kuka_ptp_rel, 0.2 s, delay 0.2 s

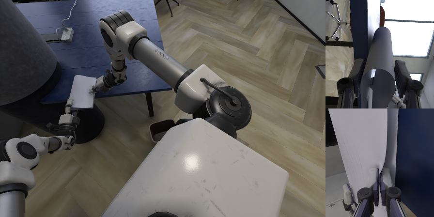R joints 100 8 81 116 -49 -72, 708 -175 768, 61 62 -50, -35 -36 -87, 1. L joints 83 -16 61 147 -69 100, 719 -56 772, 70 -72 -2, 2 -1 100, 41. Torso joints 620. Camera 96 -53 1414, 29 -38 -88, -80 -60 0

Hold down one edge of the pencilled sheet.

R: GRIP(0.0)
L: PTP_REL {A1 -1.37, A2 0.94, A3 -2.73, A4 -1.42, A5 1.00, A6 1.07}
L: GRIP(25.1)
